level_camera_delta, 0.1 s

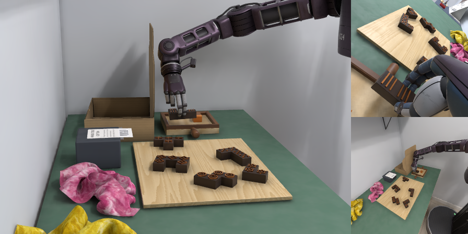R 20 374 1400, 9 100 1, 13 0 -99, 22, tips 14 21 105, 20 56 105, 6 55 105, -8 36 47, -18 35 43. Base. Camera 1224, 0 27 96, 100 -1 0

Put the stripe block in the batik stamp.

R500500500499494506485t502519494i499491497m500491497r500499500l500500500 B500500500
